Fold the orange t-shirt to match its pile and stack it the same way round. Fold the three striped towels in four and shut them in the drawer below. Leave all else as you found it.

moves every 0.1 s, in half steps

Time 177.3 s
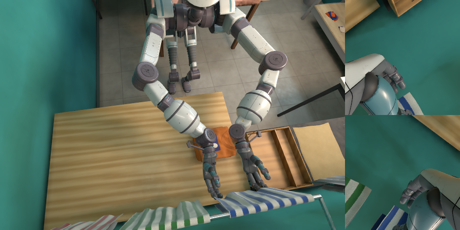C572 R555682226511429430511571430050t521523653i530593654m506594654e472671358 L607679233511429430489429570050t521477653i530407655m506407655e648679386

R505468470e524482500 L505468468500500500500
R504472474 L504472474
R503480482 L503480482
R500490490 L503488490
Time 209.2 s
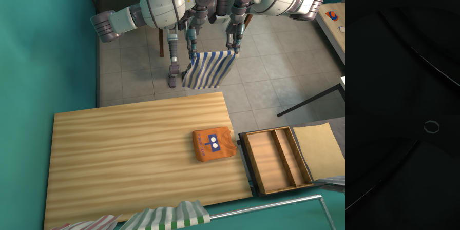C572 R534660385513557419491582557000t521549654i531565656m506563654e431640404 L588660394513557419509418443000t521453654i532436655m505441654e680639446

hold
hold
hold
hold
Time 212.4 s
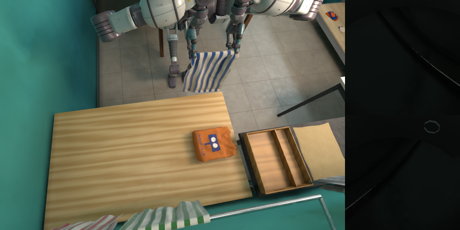C572 R534660385513557419491582557000t521549654i531565656m506563654e431640404 L588660394513557419509418443000t521453654i532436655m505441654e680639446

hold
hold
hold
hold
hold
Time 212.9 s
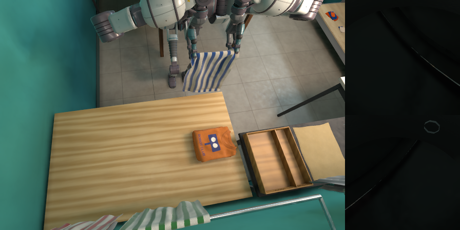C572 R534660385513557419491582557000t521549654i531565656m506563654e431640404 L588660394513557419509418443000t521453654i532436655m505441654e680639446

hold
hold
hold
R499500508 L499502508
R498502514502500500500 L498502514502500500500
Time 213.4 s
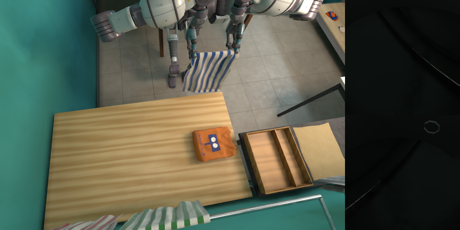C572 R534660385513557419491582557000t521549654i531565656m506563654e431640404 L588660394513557419509418443000t521453654i532436655m505441654e680639446

R497504520504500501500 L497504520504500501500
R497506522 L497506520
R498510516504500501500 L498510516504500501500
R499512508 L499512508504500501500
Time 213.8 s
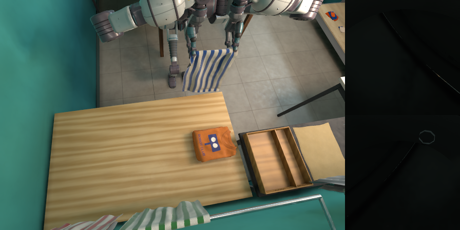C572 R533661389513559420490581558000t521549654i531565656m506563654e430640404 L587661398513559420509419442000t521453654i532436655m505441654e681639447

R500516502 L500514502
R500518500 L500518500
R500520498 L500520500
R500522500 L500522500
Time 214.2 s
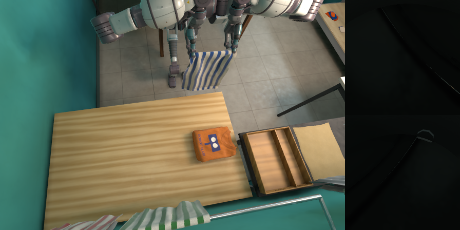C572 R533665390512560421490580559000t521549654i531565656m506563654e430642404 L587665398513560421509420441000t521453654i532436655m505441654e681641446

R500526500e494506501 L500524500
R500526500 L500528500
R500522500 L500524500
R500518500502500498500 L502518500e507504505
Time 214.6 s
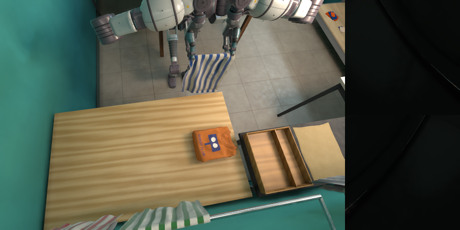C572 R533670390512560421490580559000t521549654i531565656m506563654e429643403 L587670398513560421509420441000t521453654i532436655m505441654e682644446

R500510500 L500508500
hold
hold
hold
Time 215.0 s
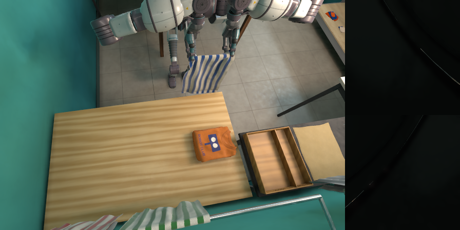C572 R533671390513560421491580559000t521549654i531565656m506563654e428644403 L587671398513560421509420441000t521453654i532436655m505441654e682643446

hold
R502500490 L504502490
R503502480498500500500 L503502480498500500500
R505502466 L505502466
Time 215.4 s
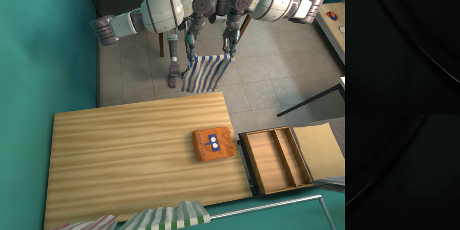C572 R534671388513560421491580559000t521549654i531565656m506563654e429645403 L587671396513560421509420441000t521453654i532436655m505441654e682644446

R506504460496500499500 L506502460496500499500
R505504456496500499500 L507504457
R507504459496500499500 L507504459496500499500
R507502459e505504497 L507504459e499506494
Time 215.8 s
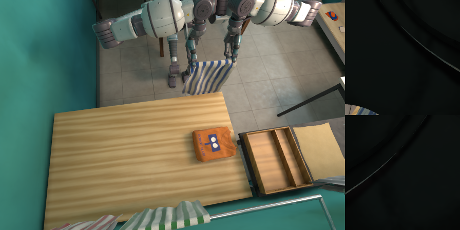C572 R535672379513558420491581558000t521549654i531565656m506563654e430647401 L589671388513558420509419442000t521453654i532436655m505441654e682646444

R507504459498500500500 L506504460e499504496
R505504458 L507504459
R505504458 L507504459
R507504459 L507506457
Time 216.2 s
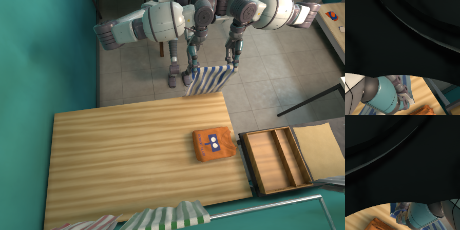C572 R536672371513558419491582557000t521549654i531565656m506563654e431648400 L590672380513558420509418443000t521453654i532436655m505441654e681648442

R507506459 L507506457
R506508460 L507508459
R506510460 L506508460e497504493
R506512460 L506512462
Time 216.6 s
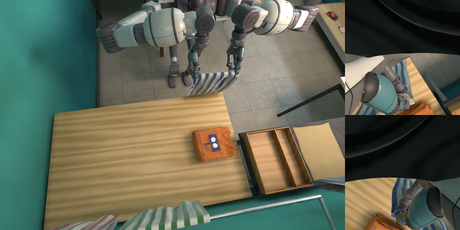C572 R538674363513558419491582557000t521549654i531565656m506563654e433651398 L591674371513558420509419443000t521453654i532436655m505441654e680650440

R506516462 L506516462
R504520462e505510495 L506522462
R506524462e507506495 L506522464
R506524464 L506524464
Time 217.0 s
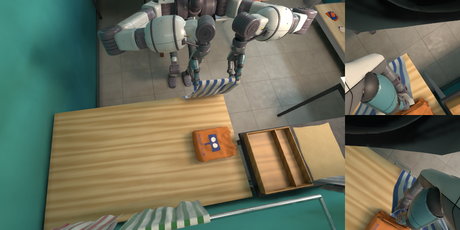C572 R539678355513558419491582557000t521549654i531565656m506563654e434653397 L593678363513558420509419443000t521453654i532436655m505441654e679652438

R505524466 L505524466
R503526468 L505528466
R505526466 L505524466
R505526466 L505526466
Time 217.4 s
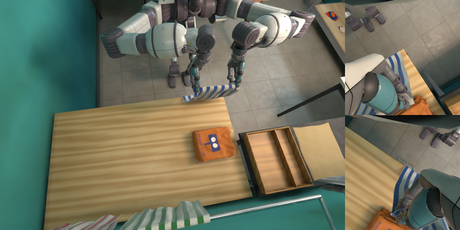C572 R540683348513558419491582557000t521549654i531565656m506563654e435656395 L594683356513558420509418443000t521453654i532436655m505441654e678655435

R505526468 L505526468
R505526468 L505526468e501510496
R505528468 L505526470
R505528468 L505528468
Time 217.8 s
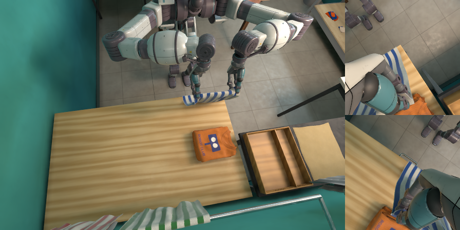C572 R541688341513558419491582557000t521549654i531565656m506563654e437659393 L595688350513558419509418443000t521453654i532436655m505441654e677658434

R505528470 L505530468
R503528470e505512495 L505530468
R503530470e503510496 L505528470
R505530470 L504530472
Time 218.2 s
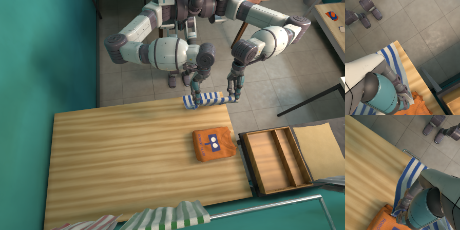C572 R542694335513558419491582557000t521549654i531565656m506563654e438662392 L596694343513558419509418443000t521453654i532436655m505441654e676661432

R505532470 L504532472
R505530470 L507530471
R504532472 L505532470e495510495
R504532474 L504534472
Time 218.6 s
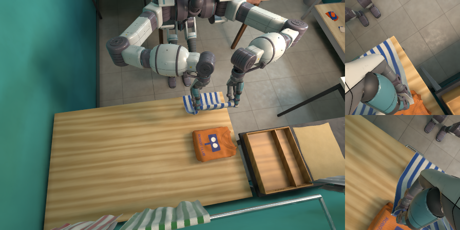C572 R543700329513558419491582557000t521549654i531565656m506563654e440665391 L597700338513558420509418443000t521453654i532436655m505441654e675664430

R504532472 L504532472
R502534472 L504534474
R504536474 L504534474
R504536474 L506536475
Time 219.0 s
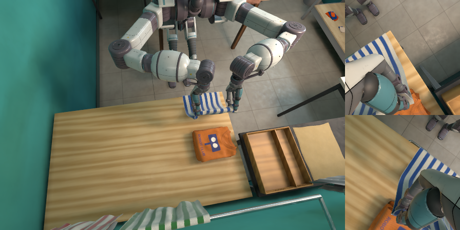C572 R544707324513558419491582557000t521549654i531565656m506563654e442669389 L598707332513558419509418443000t521453654i532436655m505441654e674668428

R504534476 L504536476
R503528480 L503528480
R500522486e502506498 L502520486
R499510492e500500500 L501510492
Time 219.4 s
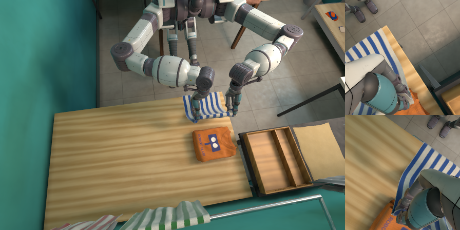C572 R544713319513558419491582557000t521549654i531565656m506563654e443672388 L598713328513558419509418443000t521453654i532436655m505441654e673671426

Re498496502
hold
hold
hold
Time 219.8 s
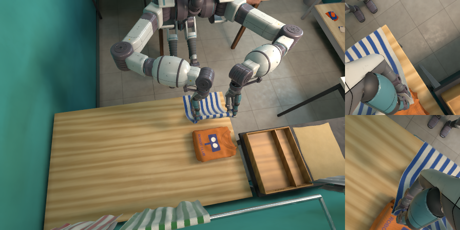C572 R544713319513557419491582557000t521549654i531565656m506563654e443671388 L598714328513558419509418443000t521453654i532436655m505441654e673671426

hold
R500500500
hold
R500500498 L500500498
R501500492 L501500492
R502498484 L502498484
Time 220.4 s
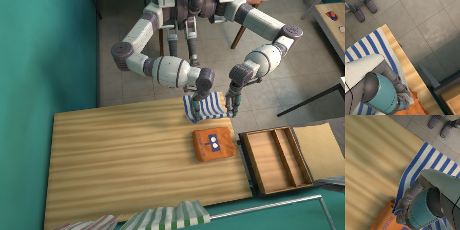C572 R544713318513557419491582557000t521549654i531565656m506563654e443671388 L598713327513558419509418443000t521453654i532436655m505441654e672671426

R503498480 L503496480
R503496478 L503496478
R503496478 L503498478
R503496478 L506498477
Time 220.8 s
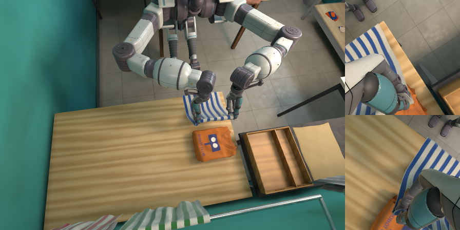C572 R545713314513558419491582557000t521549654i531565656m506563654e445671387 L599713322513558419509418443000t521453654i532436655m505441654e671671424

R503498478 L505496479
R503498480 L503496482e494490497
R502498484 L500498486e494490497
R501498492 L501498492e496498497
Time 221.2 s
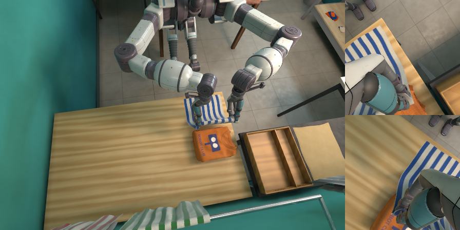C572 R546712310513558419491582557000t521549654i531565656m506563654e448672386 L600712319513558419509418443000t521453654i532436655m505441654e669670423

Le500500500
hold
L500500500
hold
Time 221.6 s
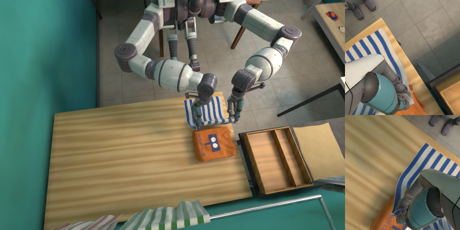C572 R546712310513557419491582557000t521549654i531565656m506563654e448672386 L600712319513558419509418443000t521453654i532436655m505441654e669670423

hold
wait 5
R498500510 L500500510
R497500522 L501500522
R496500536e483496507 L498500536
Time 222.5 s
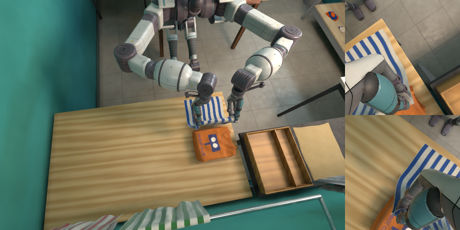C572 R546712312513557419491582557000t521549654i531565656m506563654e447672387 L600712321513558419509418443000t521453654i532436655m505441654e670670424

R497502544e480492509 L497502542
R495502546 L497504544
R495506544 L497506544
R495506542 L495506544
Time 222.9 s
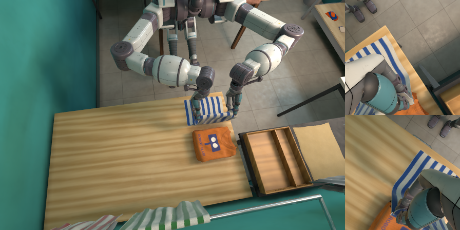C572 R545713321513557419491582556000t521549654i531565656m506563654e443671389 L599713329513557419509418444000t521453654i532436655m505441654e674670427

R493508541 L497506542
R493506541 L496506540
R494508540 L494508540
R494512540 L493512541
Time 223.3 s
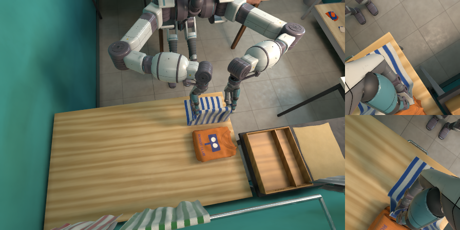C572 R544714329513557419491582556000t521549654i531565656m506563654e439672390 L598714338513557419509418444000t521453654i532436655m505441654e677671430

R494518540 L496516540e516504515
R494520540e485502508 L494520540e516502515
R494522540 L494522538e516504515
R494524538 L494526538
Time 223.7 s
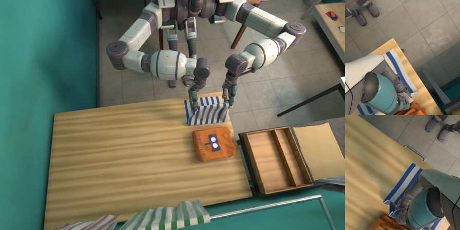C572 R542718337513557419491582556000t521549654i531565656m506563654e436673391 L597718346513557419509418444000t521453654i532436655m505441654e680672433

R494528536 L494528538
R493530533 L494530536
R493528533 L495528534500502500500
R495530532 L495530532
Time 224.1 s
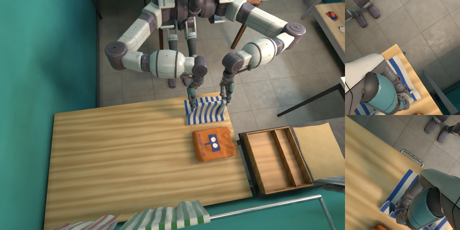C572 R541724344513557419491582557000t521549654i531565656m506564654e433676393 L595724353513557419509418444000t521453654i532436655m505441654e682675435

R497530530 L497530530
R495534530 L497532530
R496534528 L496534528
R496536528500500500500 L496536528e503508505
